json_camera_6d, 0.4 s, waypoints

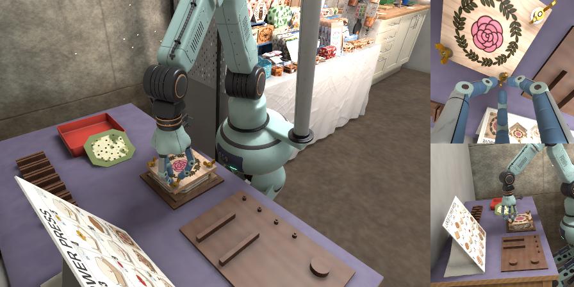R -109 82 737, -2 84 55, 60 45 -66, 20, tips 0 -18 147, 16 9 147, -15 9 147. Base. Camera 560, 1 -84 -54
{"arm": {"position": [-0.109, 0.082, 0.737], "rotation": [0.800, -0.317, 0.510, 0.600, 0.445, -0.664], "gripper": 0.020, "thumb": [0.000, -0.018, 0.147], "index": [0.016, 0.009, 0.147], "middle": [-0.015, 0.009, 0.147]}, "base": [0.000, 0.000, 0.000]}

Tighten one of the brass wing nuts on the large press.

{"arm": {"position": [-0.114, 0.082, 0.737], "rotation": [0.970, 0.146, -0.196, -0.244, 0.527, -0.814], "gripper": 0.020, "thumb": [0.000, -0.017, 0.146], "index": [0.015, 0.009, 0.147], "middle": [-0.016, 0.009, 0.147]}, "base": [0.000, 0.000, 0.000]}
